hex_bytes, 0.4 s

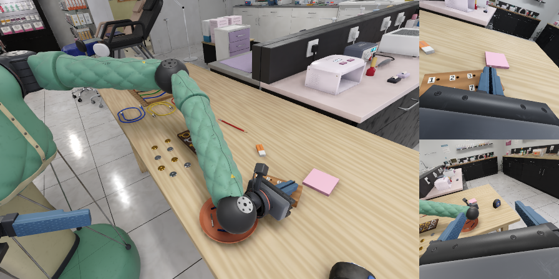R -162 210 103, 93 22 29, 31 -8 -95, 110. L 179 470 414, 78 28 56, 59 0 -81, 4. Camera 511, -6 57 82, 100 10 0

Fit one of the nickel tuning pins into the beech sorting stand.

8008008008008008000008008008008037F880BDA7
